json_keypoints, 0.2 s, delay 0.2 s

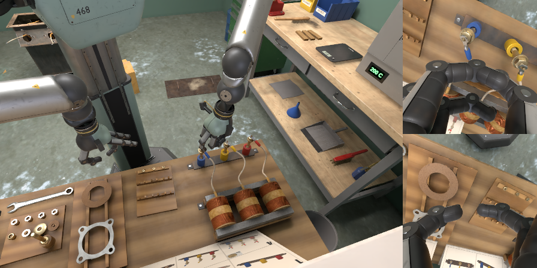R 282 -202 157, 0 0 -100, 3 100 0, 17, tips 0 -18 129, 23 101 131, 0 16 130, -23 103 129. L 487 94 160, -6 -17 -98, 15 97 -18, 29, tips 0 17 138, 23 22 98, 0 -29 147, -23 22 97. Base. Camera 778 -255 762, -45 46 -77, 69 72 3
{"right": {"points": [281.7, -201.3, 276.7, 281.1, -220.0, 156.7, 282.2, -183.1, 156.6], "thumb": [0.0, -18.3, 129.1], "index": [23.0, 101.1, 130.6], "middle": [0.0, 16.4, 130.4], "ring": [-23.0, 102.7, 129.1]}, "left": {"points": [495.0, 114.7, 278.4, 491.0, 118.2, 156.0, 483.5, 70.6, 164.7], "thumb": [0.0, 17.4, 137.8], "index": [23.0, 21.7, 97.7], "middle": [0.0, -29.3, 146.5], "ring": [-23.0, 21.7, 97.5]}, "base": [0.0, 0.0, 0.000]}

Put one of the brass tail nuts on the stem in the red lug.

{"right": {"points": [282.1, -201.3, 276.6, 281.5, -220.1, 156.7, 282.6, -183.1, 156.6], "thumb": [0.0, -18.0, 128.9], "index": [23.0, 103.1, 128.6], "middle": [0.0, 16.4, 130.7], "ring": [-23.0, 102.5, 129.2]}, "left": {"points": [495.5, 114.1, 282.2, 491.3, 117.7, 159.8, 483.8, 70.0, 168.5], "thumb": [0.0, 17.3, 137.8], "index": [23.0, 21.7, 98.4], "middle": [0.0, -29.9, 146.5]}, "base": [0.1, -0.1, 0.000]}
